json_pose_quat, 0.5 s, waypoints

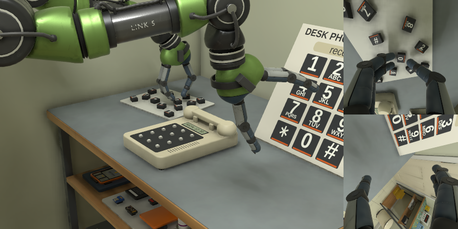R 533 -299 1012, 72 -12 -68, 67 -12 73, 126, tips 0 -75 146, 12 74 147, -12 74 147. L 577 271 878, 0 -4 -100, 100 0 0, 24, tips 0 21 145, 12 -20 147, -12 -20 147. Base. Camera 23 -1002 1339, 36 86 -35, 92 -40 -3
{"right": {"position": [0.533, -0.299, 1.012], "rotation": [0.304, 0.703, 0.589, 0.258], "gripper": 0.126, "thumb": [0.000, -0.075, 0.146], "index": [0.012, 0.074, 0.147], "middle": [-0.012, 0.074, 0.147]}, "left": {"position": [0.577, 0.271, 0.878], "rotation": [0.014, 0.707, 0.707, -0.013], "gripper": 0.024, "thumb": [0.000, 0.021, 0.145], "index": [0.012, -0.020, 0.147], "middle": [-0.012, -0.020, 0.147]}, "base": [0.000, 0.000, 0.000]}

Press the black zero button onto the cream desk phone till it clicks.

{"right": {"position": [0.534, -0.299, 1.012]}, "left": {"position": [0.578, 0.271, 0.865], "rotation": [0.014, 0.708, 0.706, -0.013], "gripper": 0.014, "thumb": [0.000, 0.017, 0.146], "index": [0.012, -0.015, 0.147], "middle": [-0.012, -0.015, 0.147]}}
